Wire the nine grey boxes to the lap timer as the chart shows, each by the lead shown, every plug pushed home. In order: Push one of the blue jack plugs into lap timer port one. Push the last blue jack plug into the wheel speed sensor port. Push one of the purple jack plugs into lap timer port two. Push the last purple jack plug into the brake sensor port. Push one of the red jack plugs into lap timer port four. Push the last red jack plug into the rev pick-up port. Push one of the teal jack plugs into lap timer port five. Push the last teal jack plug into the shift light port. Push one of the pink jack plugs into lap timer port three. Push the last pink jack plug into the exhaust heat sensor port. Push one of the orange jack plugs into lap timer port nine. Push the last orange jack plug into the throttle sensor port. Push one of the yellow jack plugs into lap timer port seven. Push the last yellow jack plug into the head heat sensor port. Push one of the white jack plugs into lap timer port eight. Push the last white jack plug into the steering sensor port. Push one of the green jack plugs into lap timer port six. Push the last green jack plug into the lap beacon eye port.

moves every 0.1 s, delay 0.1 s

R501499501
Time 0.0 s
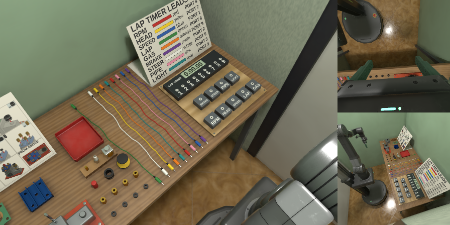C556 R487690251500600500426500433110e563589284

B501496503
B504487512
B509475524
R502499503 B514463535
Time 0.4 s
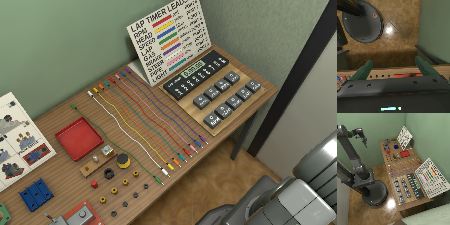C556 R490690251500600500428500431110e564588285

B517453543
B520447550
B521444553
B522444553
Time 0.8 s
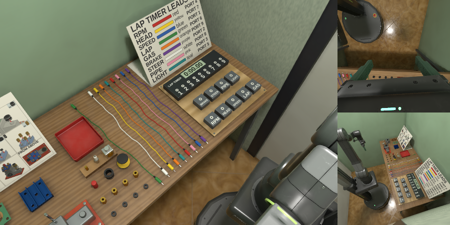C556 R505690256500600500436500423110e574588300

B521447551
B518452546
B515460539
B511470529
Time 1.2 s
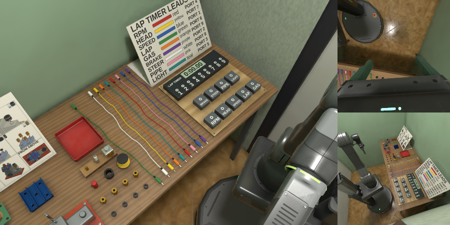C556 R523690266500600500450500413110e584589319

B506482517
hold
hold
hold
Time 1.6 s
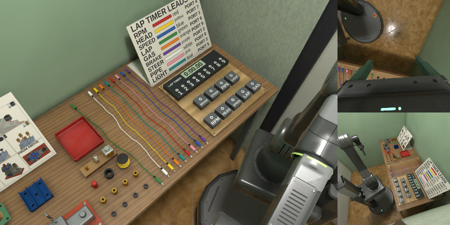C556 R528690269500600500454500411110e586589326

hold
hold
R499500513501498501460
R497500525503494502460
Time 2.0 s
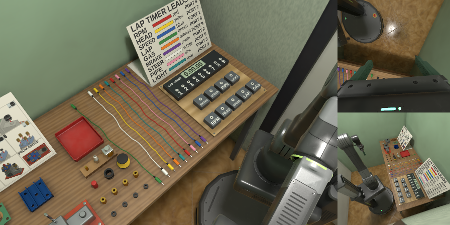C556 R527690269500600500454500411110e586589326

R495500539504489503460
R494501549506484504500
R493502558509478505460
R492502563512473505460
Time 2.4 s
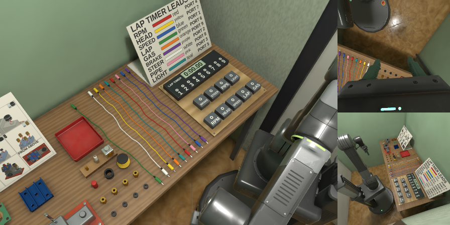C556 R525691288494600507473506404070e589587333

R492502564514469504460
R492502562516466503462
R493501559517466501500
R493501557518467499500
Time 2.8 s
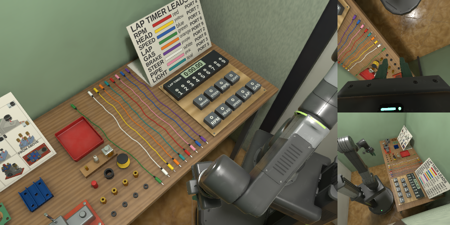C556 R521692315482596522520526406030e595585343

R493502556519467496500
R493502555520468494500
R492501555521469492500
R492501556521470490500
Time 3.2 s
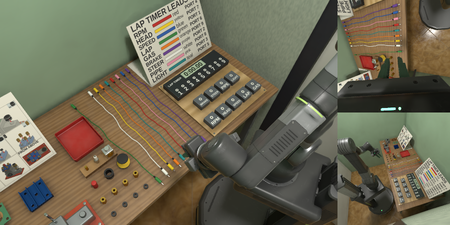C556 R518693340473589537564545438020e599584348

R492502558521472487500
R492502561522474485500
R492502563521476483500
R492501564520478481500
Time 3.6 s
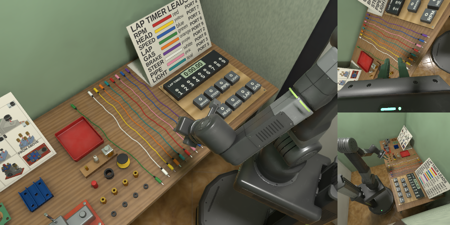C556 R514694366473581553590541485020e596584348

R491501565517481480500
R491502564515485481500
R492502557512490485500
R494501548508494488500
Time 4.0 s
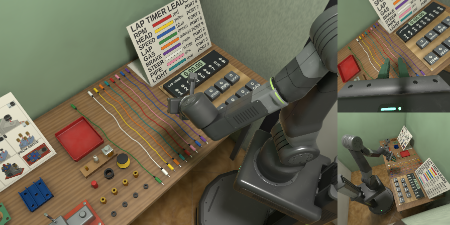C556 R510695394480574564598512516020e586586350

R496500537506497492500
R496500526504499496500
R498500514502500498500
hold
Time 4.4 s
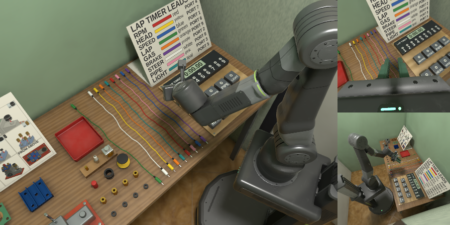C556 R509695408485571569598500521020e578587354

hold
hold
R492505504500500499503
R483511509501500499500
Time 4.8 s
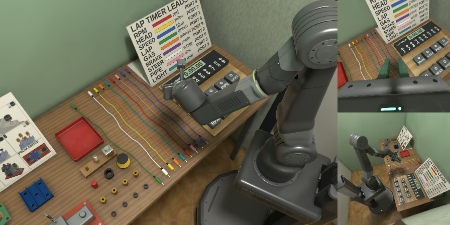C556 R508695409486571569598500521020e577587354

R474517514502498499500
R467521517503496499500
R461525521504494499500
R458527524504492500500
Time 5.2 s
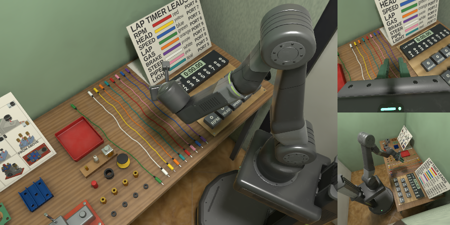C556 R495704416484569571597497525023e562592358

R458527528503490502500
R459525531503489503500
R461524534503489504500
R462523537503489504500
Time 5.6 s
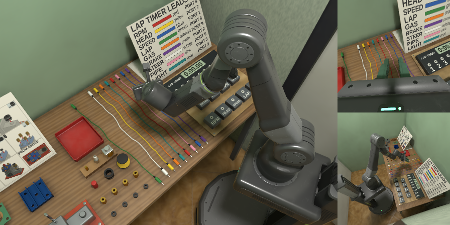C556 R476716429473564571592497538023e545603369

R464521540502489504500
R466519541502490504500
R468519543503491504500
R470520544503491503500
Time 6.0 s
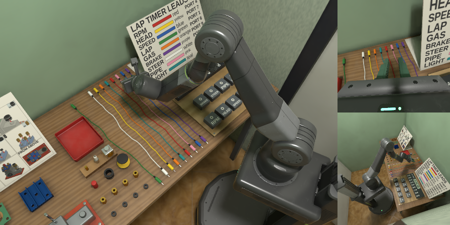C556 R460726446459560569586499551023e535616386

R474522545503493503500
R478524545503496503500
R487525540502499502500
R497524532501502501500
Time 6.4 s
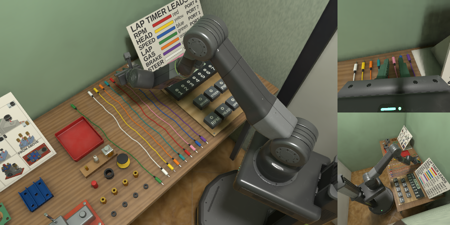C556 R449737466452556568582500558023e530631402

R503520522500503500500
R505515515
R504507507500501500500
hold
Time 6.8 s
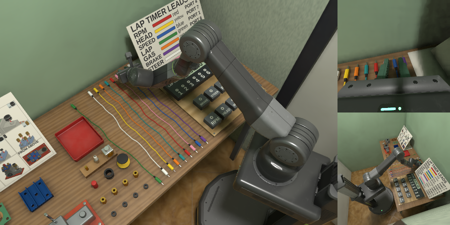C556 R449745475454556569583500555023e528641409

hold
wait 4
R501498498
hold
hold
